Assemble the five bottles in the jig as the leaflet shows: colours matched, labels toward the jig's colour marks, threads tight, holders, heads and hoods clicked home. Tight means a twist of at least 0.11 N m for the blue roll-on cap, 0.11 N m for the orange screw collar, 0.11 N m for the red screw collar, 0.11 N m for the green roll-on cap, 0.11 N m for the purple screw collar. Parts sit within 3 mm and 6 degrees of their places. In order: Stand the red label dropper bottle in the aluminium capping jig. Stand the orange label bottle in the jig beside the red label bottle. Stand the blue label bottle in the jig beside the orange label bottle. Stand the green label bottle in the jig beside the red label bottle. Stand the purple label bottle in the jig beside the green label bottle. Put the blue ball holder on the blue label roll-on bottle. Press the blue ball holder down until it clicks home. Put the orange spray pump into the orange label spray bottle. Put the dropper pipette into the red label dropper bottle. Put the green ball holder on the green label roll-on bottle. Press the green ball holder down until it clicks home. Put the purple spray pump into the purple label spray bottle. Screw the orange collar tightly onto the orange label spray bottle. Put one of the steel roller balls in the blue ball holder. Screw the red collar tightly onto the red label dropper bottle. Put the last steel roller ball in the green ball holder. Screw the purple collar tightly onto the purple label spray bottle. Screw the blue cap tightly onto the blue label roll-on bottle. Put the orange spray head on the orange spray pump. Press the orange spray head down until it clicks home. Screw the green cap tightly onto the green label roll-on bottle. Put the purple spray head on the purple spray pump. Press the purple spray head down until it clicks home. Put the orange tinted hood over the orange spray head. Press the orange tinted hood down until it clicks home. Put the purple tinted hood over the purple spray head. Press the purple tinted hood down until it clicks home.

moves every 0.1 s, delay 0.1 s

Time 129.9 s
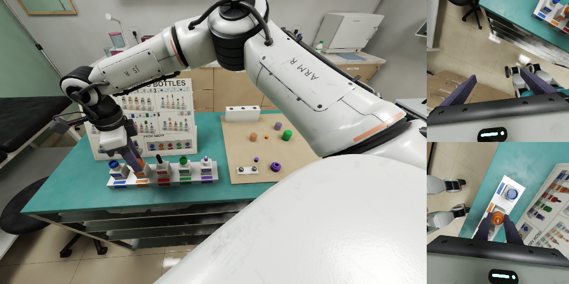C546 R438599321500600500459500591047e510511324 L400561239500600500581500559128e382521171 E464546

hold
hold
R500500500500498500500
R500500500500486500500
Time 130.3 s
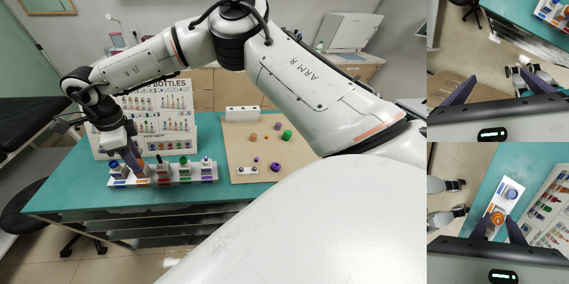C546 R438599321500600500458500591047e510511324 L400561239500600500581500559128e382521171 E464546

R500500500500472500500
R500501501500461500500
R500501500500454500500
R500500500500451500500
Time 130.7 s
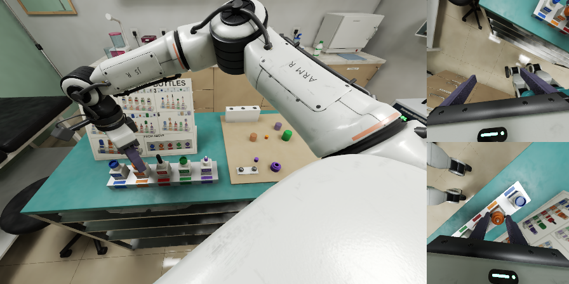C546 R438599321500600500416500555047e511514326 L400561239500600500581500559128e382521171 E464546

R500500500500450500500
R500500500501450500500
R500500500501450500500
R500500500500450500500
